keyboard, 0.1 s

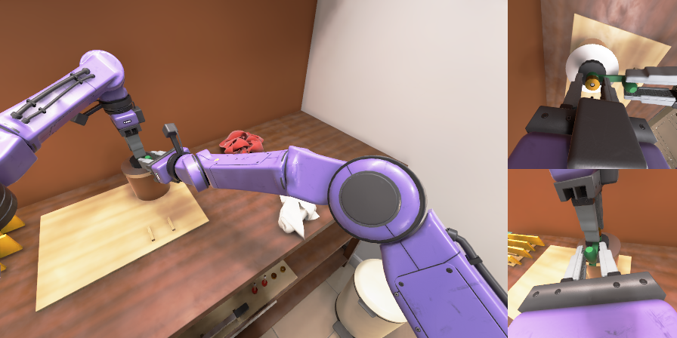R -281 365 464, -81 26 52, 53 -1 84, 27. L -335 362 509, 0 100 0, 64 0 -77, 36. Base. Camera 532, 0 65 76, 100 0 0

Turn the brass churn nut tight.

L> a1 r1 q13
